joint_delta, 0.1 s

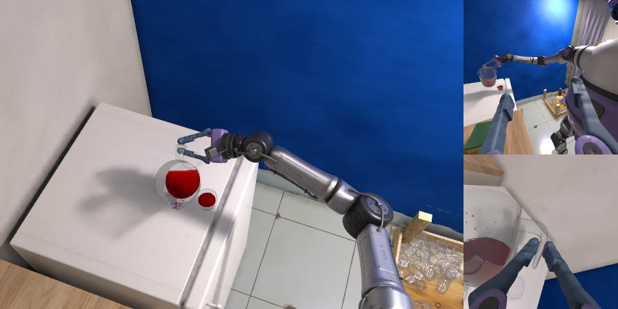R joints 19 67 -5 76 -81 33 -67, 617 -616 213, 94 13 -31, 27 -82 50, 9. L joints 56 29 -36 94 -45 79 -38, 430 51 351, -44 -90 -7, -87 40 29, 100. Torso joints 266. Camera 299 10 1271, 15 -51 -84, -94 -33 3

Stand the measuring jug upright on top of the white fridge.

R543482447513477502611491 L500500500501500500500500
